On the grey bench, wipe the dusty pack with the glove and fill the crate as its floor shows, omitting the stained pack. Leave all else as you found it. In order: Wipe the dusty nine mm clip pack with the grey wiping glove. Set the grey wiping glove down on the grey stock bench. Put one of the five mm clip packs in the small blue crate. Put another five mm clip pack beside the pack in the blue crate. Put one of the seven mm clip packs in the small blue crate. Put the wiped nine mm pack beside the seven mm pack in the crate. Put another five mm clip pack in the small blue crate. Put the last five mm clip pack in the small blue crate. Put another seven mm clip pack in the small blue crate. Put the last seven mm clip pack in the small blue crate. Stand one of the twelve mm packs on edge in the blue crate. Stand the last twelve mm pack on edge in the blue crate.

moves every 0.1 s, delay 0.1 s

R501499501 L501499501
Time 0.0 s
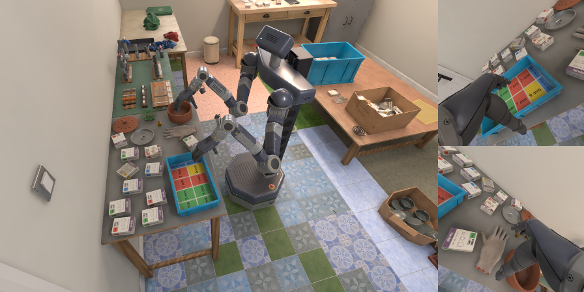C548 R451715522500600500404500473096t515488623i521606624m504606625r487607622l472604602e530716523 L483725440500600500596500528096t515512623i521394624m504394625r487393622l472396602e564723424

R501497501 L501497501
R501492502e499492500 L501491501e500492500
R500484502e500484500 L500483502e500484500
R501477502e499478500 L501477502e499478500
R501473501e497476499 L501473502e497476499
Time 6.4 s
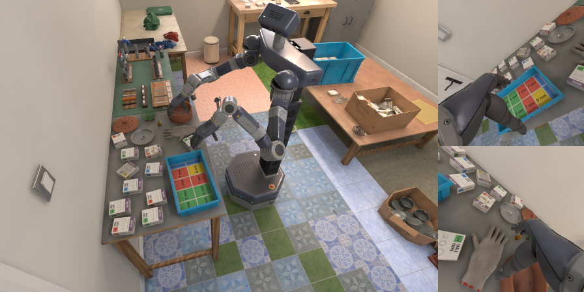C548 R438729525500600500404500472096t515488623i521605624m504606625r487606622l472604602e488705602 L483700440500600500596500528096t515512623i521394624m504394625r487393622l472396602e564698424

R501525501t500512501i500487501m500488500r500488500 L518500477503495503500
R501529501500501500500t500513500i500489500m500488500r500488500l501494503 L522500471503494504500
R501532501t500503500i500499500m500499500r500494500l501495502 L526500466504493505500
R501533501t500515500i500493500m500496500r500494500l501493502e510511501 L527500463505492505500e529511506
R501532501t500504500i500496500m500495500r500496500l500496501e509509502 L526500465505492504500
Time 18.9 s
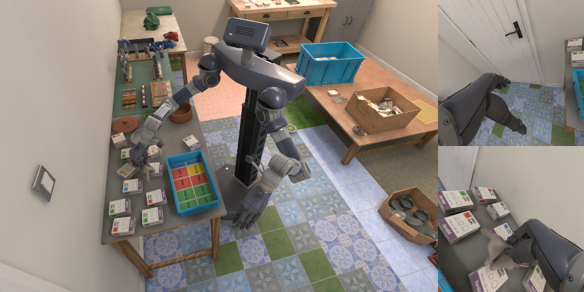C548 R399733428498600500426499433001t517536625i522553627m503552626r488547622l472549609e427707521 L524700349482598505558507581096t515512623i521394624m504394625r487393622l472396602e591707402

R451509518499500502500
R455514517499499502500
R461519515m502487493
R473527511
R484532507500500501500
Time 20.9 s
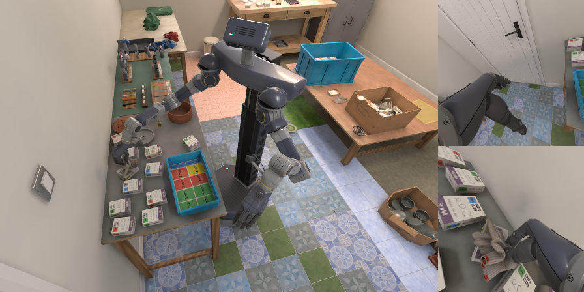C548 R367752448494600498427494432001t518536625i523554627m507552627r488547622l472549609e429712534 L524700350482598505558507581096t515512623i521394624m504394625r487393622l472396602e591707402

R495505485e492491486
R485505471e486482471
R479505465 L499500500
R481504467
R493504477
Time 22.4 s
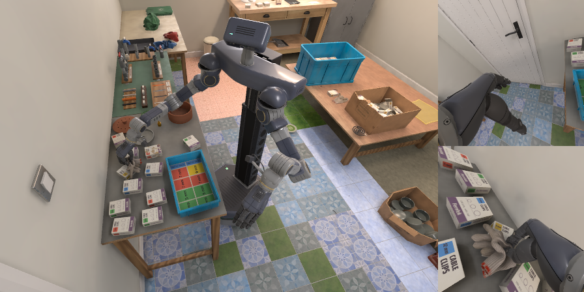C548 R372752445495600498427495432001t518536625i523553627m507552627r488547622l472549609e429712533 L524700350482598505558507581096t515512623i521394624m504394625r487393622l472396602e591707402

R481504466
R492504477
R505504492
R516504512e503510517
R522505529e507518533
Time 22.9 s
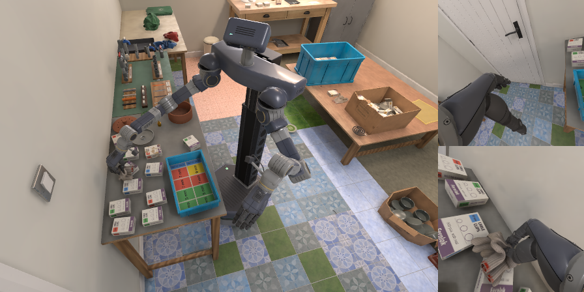C548 R365752431495600499427495432001t518536625i523554627m507552627r488547622l472549609e425705519 L524700349482598505558506581096t515512623i521394624m504394625r487393622l472396602e591707402

R524505538e512522538
R523505537e515520534
R519505521
R512505503
R499505484
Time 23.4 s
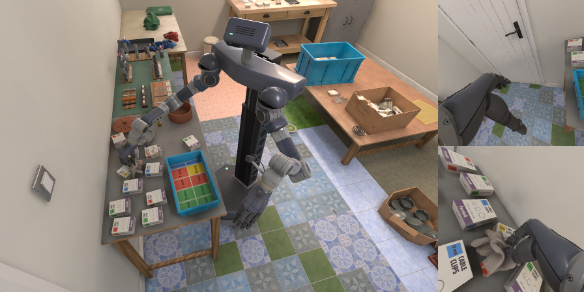C548 R376752445494600498427494432001t518536625i523554627m507552627r488547622l472549609e431713535 L524700350482598505558507581096t515512623i521394624m504394625r487393622l472396602e591707402

R487505470
R480505465
R480504466
R491504477
R505504492
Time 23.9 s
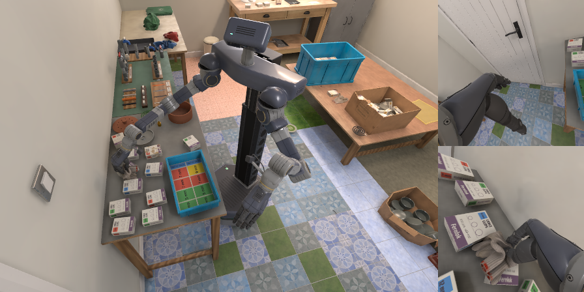C548 R369752431495600499427496432001t518536625i523553627m507552627r488547622l472549609e426706520 L524700349482598505558507581096t515512623i521394624m504394625r487393622l472396602e591707402

R515504513e503510517
R521505530e507518533
R524505538e512522538
R523505536e514520534
R517505522
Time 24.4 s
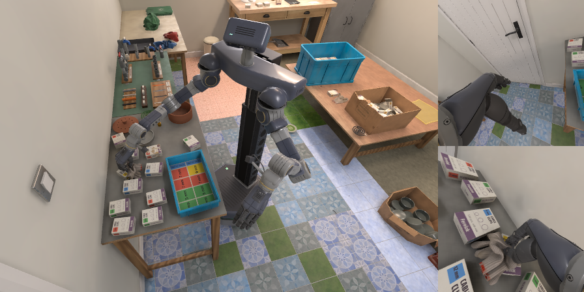C548 R376752437494600498427494432001t518536625i523554627m507552627r488547622l472549609e429711529 L524700349482598505558507581096t515512623i521394624m504394625r487393622l472396602e591707402

R508505505
R495505487
R485505472
R480505465
R480504467
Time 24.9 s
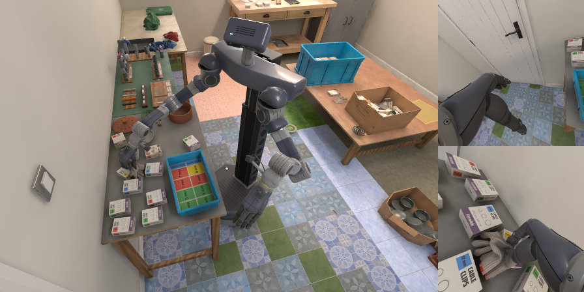C548 R377752437495600498427495432001t518536625i523553627m507552627r488547622l472549609e429711527 L524700350482598504558507581096t515512623i521394624m504394625r487393622l472396602e591707402

R488504480
R496504494
hold
hold
R500495501
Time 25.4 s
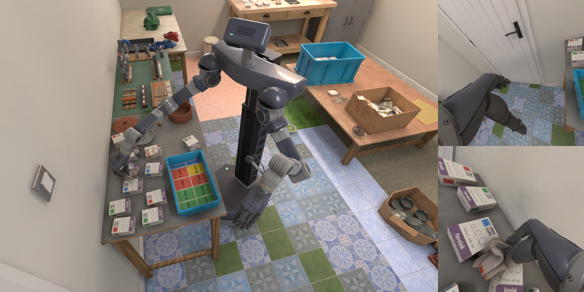C548 R371752427495600499427495432001t518536625i523553627m507552627r488547622l472549609e426706517 L524700349482598505558507581096t515512623i521394624m504394625r487393622l472396602e591707402

R500486502
R501474508e494492509
R503467517500501500500e493493516
R504474532500503500500e497502526
R505486544500504500500e503511535
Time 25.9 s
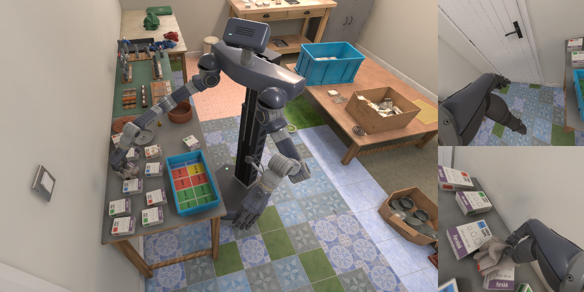C548 R371743430495600499426496433001t518536625i523554627m507552627r488547622l472549609e424703521 L524700349482598505558506581096t515512623i521394624m504394625r487393622l472396602e591707402

R505494550500504500500e508515539
R506498551500504500500e512516538
R506499551500504499500e516515536
R506499550500504499500e518514533
R506500546500504500500e518512530
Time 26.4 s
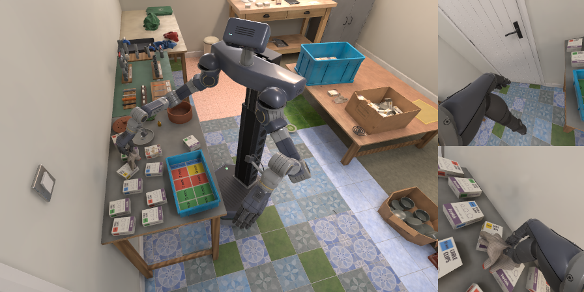C548 R375739456495600499421495439002t518536625i523553627m507552627r488547622l472549609e430711542 L524700349482598505558506581096t515512623i521394624m504394625r487393622l472396602e591707402

R505500541501504500500
R503499533501503499500
R503499524500502499500
R502499513500501500500
hold
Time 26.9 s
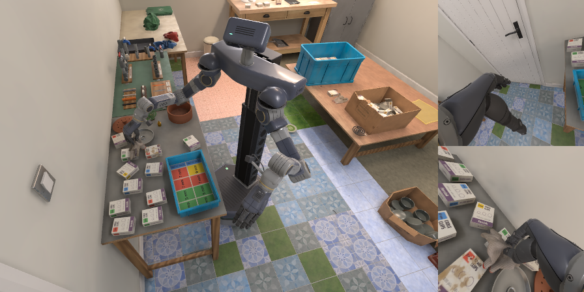C548 R377738476495600499418495443002t517536625i523553627m507553627r488547622l472549609e439717554 L524700350482598505558507581096t515512623i521394624m504394625r487393622l472396602e591707402

hold
hold
R500500501
hold
hold
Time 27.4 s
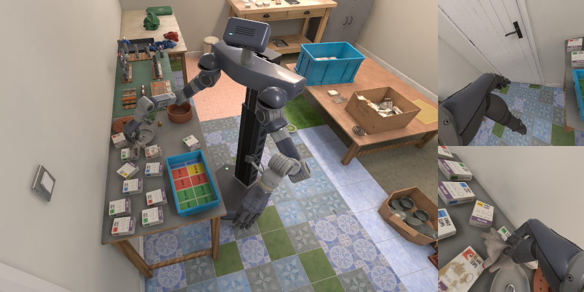C548 R377739477495600499418495444002t517536625i523553627m507553627r488547622l472549609e439717555 L524700349482598505558506581096t515512623i521394624m504394625r487393622l472396602e591707402

hold
hold
hold
hold
hold
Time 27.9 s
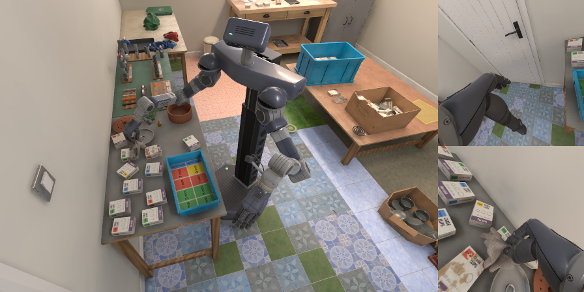C548 R377739477495600499417495444002t517536625i523553627m507553627r488547622l472549609e440717555 L524700349482598505558507581096t515512623i521394624m504394625r487393622l472396602e591707402

hold
hold
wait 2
R501491501
R501483501
R501479501
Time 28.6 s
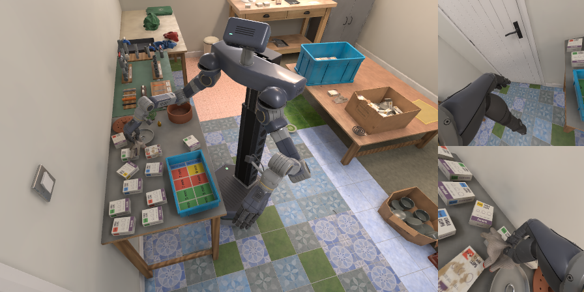C548 R377737477495600499417495444002t517536625i523553627m507553627r488547622l472549609e439717555 L524700349482598505558507581096t515512623i521394624m504394625r487393622l472396602e591707402

R500480501
R500487500
hold
hold
hold
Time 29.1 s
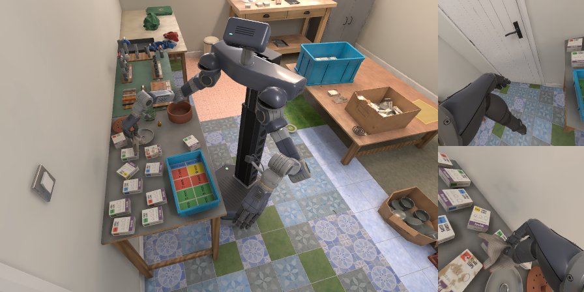C548 R377730476495600499417495444002t517536625i523553627m507553627r488547622l472549609e435713554 L524700349482598505558507581096t515512623i521394624m504394625r487393622l472396602e591707402

hold
B496502496
B485507484
R502498502 B470513467
B459519455
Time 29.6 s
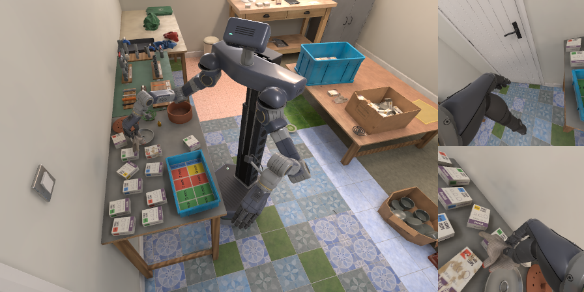C548 R378731480495600500416496445002t517536625i523553627m507553627r488547622l472549609e439713557 L522701350483598505559506580096t515512623i521394624m504394625r487393622l472396602e592707402

B454522450
B457520453
B466516463
B481509478
hold
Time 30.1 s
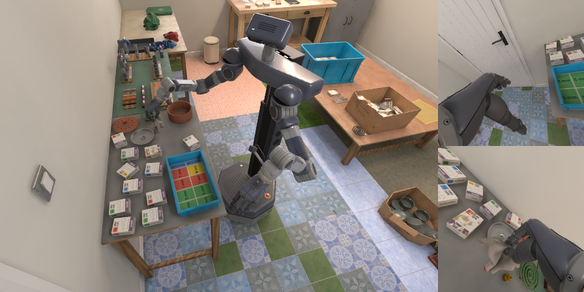C548 R403729514494600500408495460002t517536625i523553627m507553627r488547622l472549609e473713579 L523700362483598507572507569096t515512623i521394624m504394625r487393622l472396602e597707400

hold
hold
hold
hold
hold
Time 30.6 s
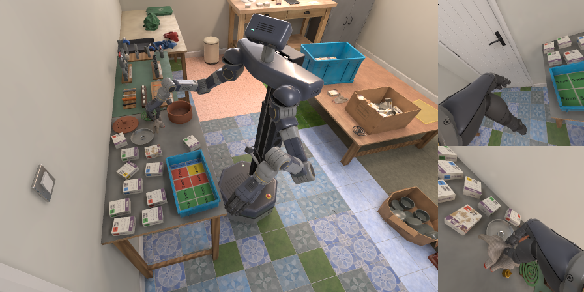C548 R401730516495600500408496461002t517536625i523553627m507553627r488547622l472549609e475713580 L519701362484598508573506568096t515512623i521394624m504394625r487393622l472396602e597707400

hold
hold
hold
hold
hold
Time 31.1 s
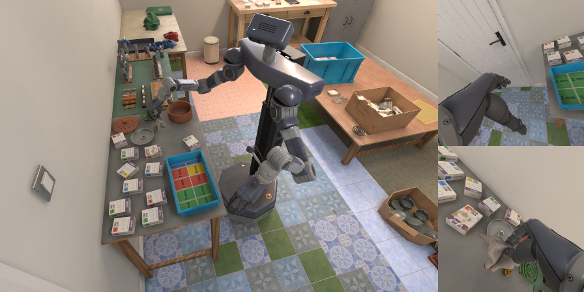C548 R402730516495600500408495461002t517536625i523553627m507553627r488547622l472549609e475713580 L520700362484598508573506568096t515512623i521394624m504394625r487393622l472396602e597707400

hold
R511503504500501500500
R523507507500503499500
R534511510500505498500
R542514512500505498500
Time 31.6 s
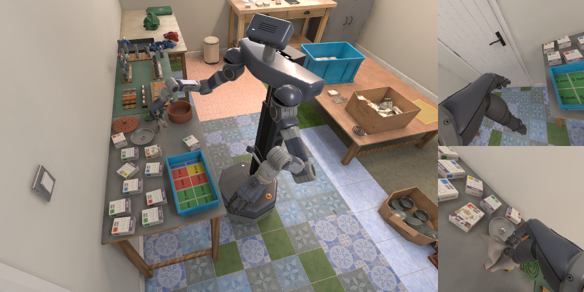C548 R407731517495600500407496463002t517536625i523553627m507553627r488547622l472549609e479716581 L521700362484598508573506568096t515512623i521394624m504394625r487393622l472396602e597707400

R547517514500506498500e543524502
R548520514500506497500e549524498
R541527512500505497500e553525490
R531534509500504498500e555523484
R518537505e547516484
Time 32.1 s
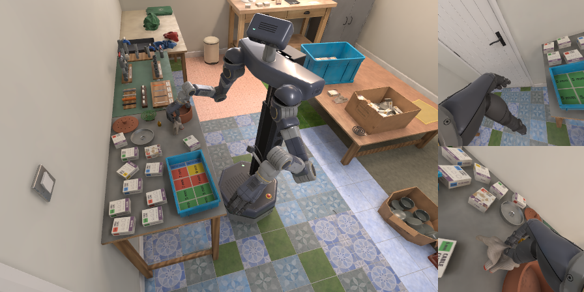C548 R431742523499600500404499473002t516536625i523553626m507553627r488547622l472549609e504730579 L521700362484598508573507568096t515512623i521394624m504394625r487393622l472396602e597707400

R508536502e530504498
R503532502e511494514
R502524502e499490522
R501513502e496493515
Re498497505
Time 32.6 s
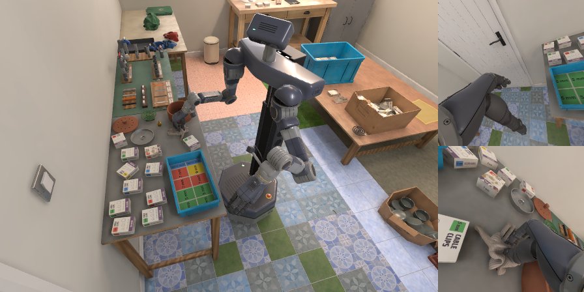C548 R436759524500600500403500474002t516536625i523553626m507553627r488547622l472549609e518731580 L521700362484598508573506568096t515512623i521394624m504394625r487393622l472396602e597707400

hold
hold
hold
hold
hold
R501501501t503533484i496479490m498488493r500502500l500502500e497499503
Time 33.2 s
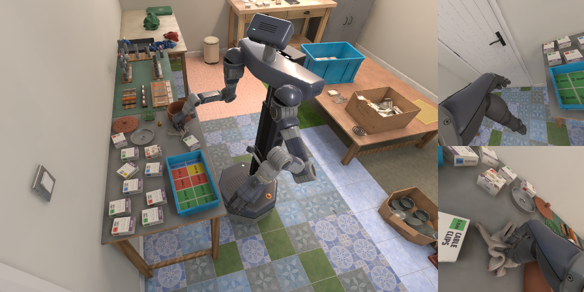C548 R436760524500600500403500474002t516536625i523553626m507553627r488547622l472549609e517731582 L521700362484598508573507568096t515512623i521394624m504394625r487393622l472396602e597707400

R501500501t501515493i498495497m497499497r500508500l498510501e494496507
R501494501t499493499i499513500m497514499r499518501l499522501e489493511
R500486501t499485500i499518499m498514499r500520501l501523500e484489514
R500478501t500482501i498518499m499515499r501514500l502515499e480488513
R500472500t500488500i499511499m499510499r501509499l502507499e480492507
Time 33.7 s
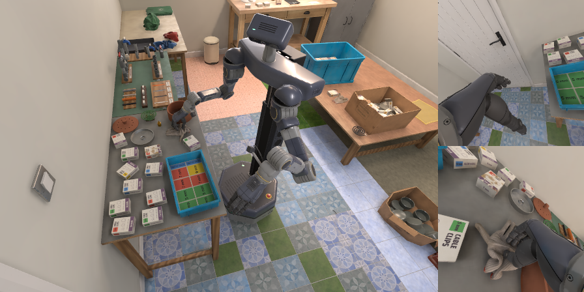C548 R436757524500600500403500474024t515528624i522567626m505566626r487566622l472571610e513728587 L521700362484598508573507568096t515512623i521394624m504394625r487393622l472396602e597707400

R501467500t500496500i500503500m500505500r500506499e480495501
R501465501m500501500e482499495
R501471501t500501500i500499500e484499494
R501479501e486497497
R500488501
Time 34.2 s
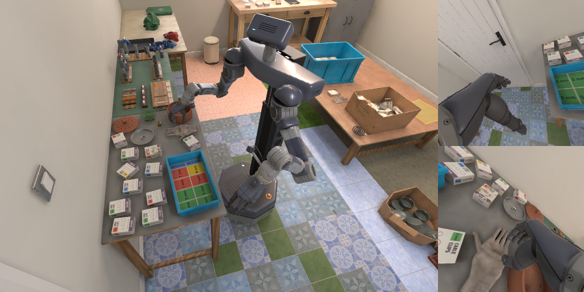C548 R436740524500600500403500475037t515520624i521572625m504573625r488573621l473575609e503725588 L521700362484598508573507568096t515512623i521394624m504394625r487393622l472396602e597707400

hold
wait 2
Rt500499500i500502500
Rt500493501i501510502m500505501r500494498l500499500
Rt500481502i502520502m501516502r501479487l502485496
Rt500475500i502528499m502527501r502468466l506468480
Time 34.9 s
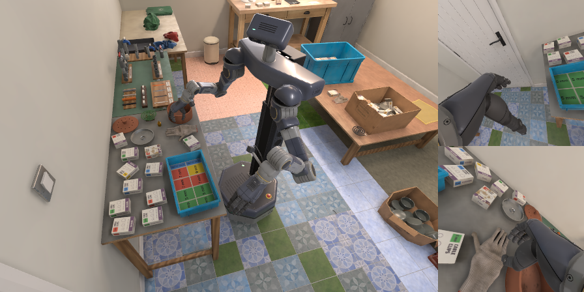C548 R436738524500600500403500475041t515519624i521576626m504574625r488572621l473575609e501724588 L521700362484598508573507568096t515512623i521394624m504394625r487393622l472396602e597707400

Rt500475497i502520498m502527499r502476456l506467462
Ri501513497r501489464l502481459
Rt500492498r501498482
Rl500501488
Rm500501500r500500495l501501495
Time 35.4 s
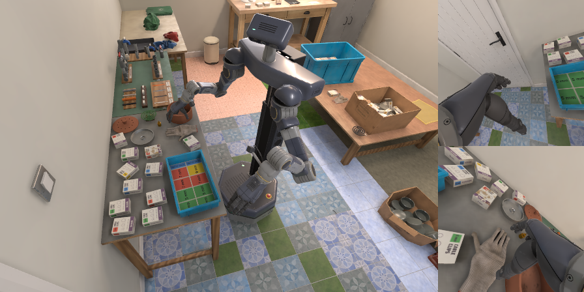C548 R436738524500600500403500475096t515489623i524605625m506605625r490540571l478538565e501724588 L521700362484598508573507568096t515512623i521394624m504394625r487393622l472396602e597707400

Rr500501496
Rr500500498
Rr500500499
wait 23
B501499503
B507493512
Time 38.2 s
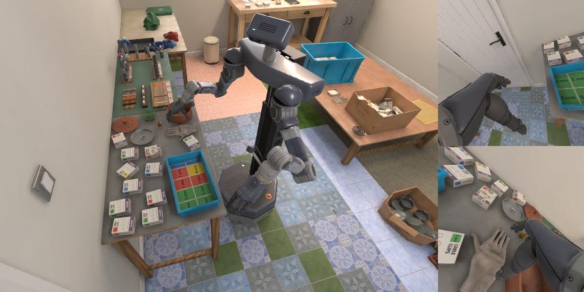C548 R436738524500600500403500475096t515488623i524605624m506606625r490540566l479539560e501724588 L521700362484598508573507568096t515512623i521394624m504394625r487393622l472396602e597707400

B516485528
B526476544
B533470556
B538466564
B541465568
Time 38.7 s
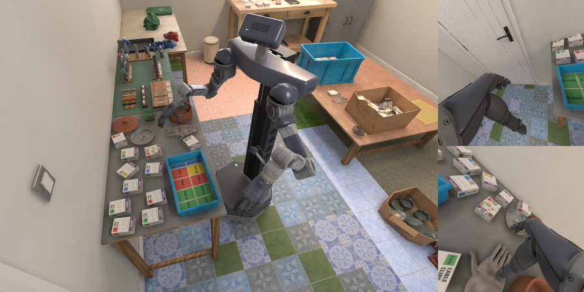C548 R422738511500600500407500463096t515488623i524605624m506606625r490540566l479539560e479724582 L527700361483598506564507577096t515512623i521394624m504394625r487393622l472396602e597707407

B541465567
B537468562
B531473554
B523479541
B514487526
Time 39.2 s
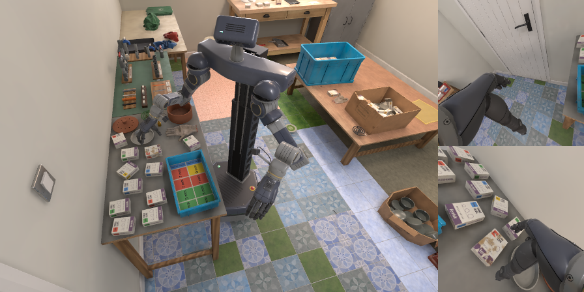C548 R398739479500600500419500442096t515488623i524605624m506606625r490540566l479539560e438724562 L536700358482598502544506590096t515512623i521394624m504394625r487393622l472396602e594707421

B505495510
hold
hold
hold
hold
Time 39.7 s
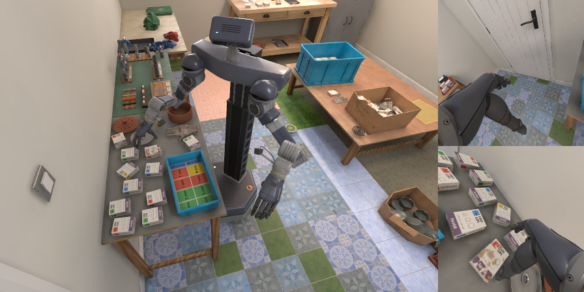C548 R397738473500600500422500438096t515488623i524605624m506606625r490540566l479539560e431725557 L539700359482598501539507592096t515512623i521394624m504394625r487393622l472396602e594707424

hold
hold
hold
hold
hold
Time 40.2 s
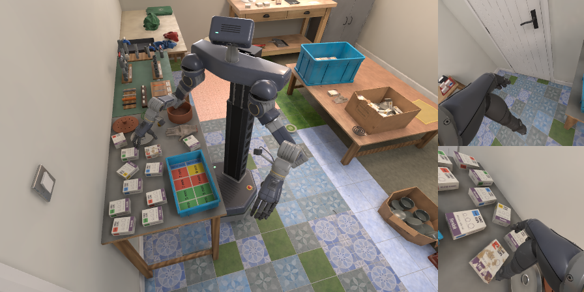C548 R396739473500600500422500438096t515488623i524605624m506606625r490540566l479539560e431724557 L539700358482598501539506592096t515512623i521394624m504394625r487393622l472396602e593707424

hold
hold
R495500500500496500500t500508502i500496501m500497500
R490500500500492500500i500495501m500495500
R484500500500489500500t500506501i500495500
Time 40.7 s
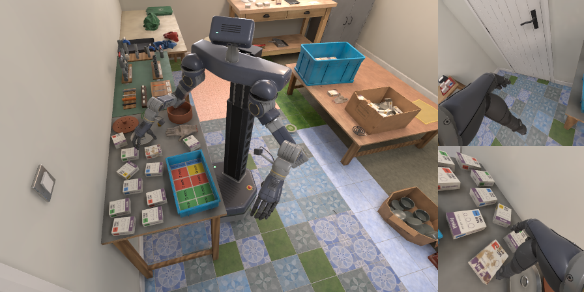C548 R395739473500600500424500435096t515492624i523602626m506605625r490540566l479539560e430724558 L539700358482598501539507592096t515512623i521394624m504394625r487393622l472396602e593707424

R480500499500485500500i500500499m500495500
R477499498500483500500m500496500
R476499498499482500500i501504498
R476500498499482500500i501504498
R478501499499482500500i501504498
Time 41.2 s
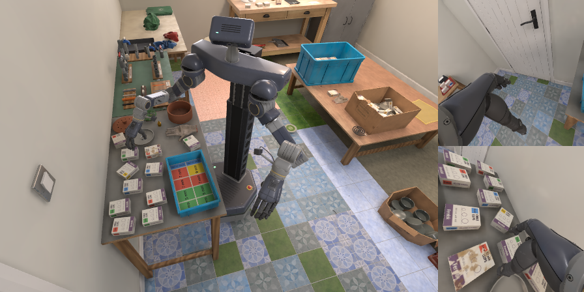C548 R383739472500600500447500415086t515496624i523595627m506598625r490540566l479539560e423717561 L539700358482598501539507592096t515512623i521394624m504394625r487393622l472396602e593707424

R480502499500483500500t500503501i500507498m500499500
R481504499500483500500t500508501i500505499m500496500r500501498l500500498e484486498
R483506499499483500500t500499500i500504498m501500500r500501500l501500500e486487497
R484507499499483501500m500501500l500500501
R487508499500483501500t500496499i500499499r500500501l500500501
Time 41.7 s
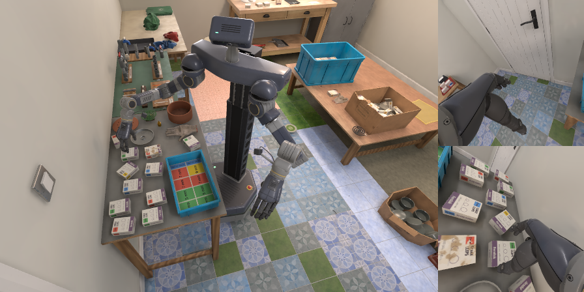C548 R372741471500600500477500403084t515498625i524599626m507596625r490541566l479539559e415710561 L539700358482598501539507592096t515512623i521394624m504394625r487393622l472396602e593707424

R490510499500484500500
R491511500499484500500
R493513500499484500500
R495515500500485501500
R497515501500486501500
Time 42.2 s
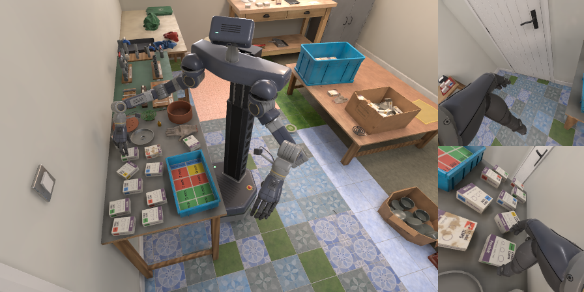C548 R367747470500600500508499400087t515496624i523598625m506598625r490540566l479539560e410707555 L539700358482598501539507592096t515512623i521394624m504394625r487393622l472396602e593707424

R499512501500489500500
R500509501500492500500
R500505501500495500500
hold
hold
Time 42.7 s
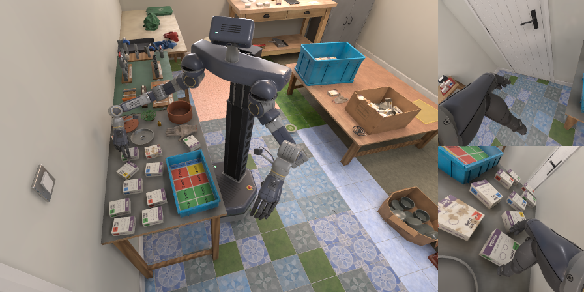C548 R366753470500600500524500403087t515496624i523598625m506598625r490540566l479539560e408707551 L539700358482598501539507592096t515512623i521394624m504394625r487393622l472396602e593707424

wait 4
R501499500
hold
R501499501
hold
R501501501t500505500i500496500m500496500
R501506500t500506500i500495500m500495500
R500511500501501500500t500506500m500495500
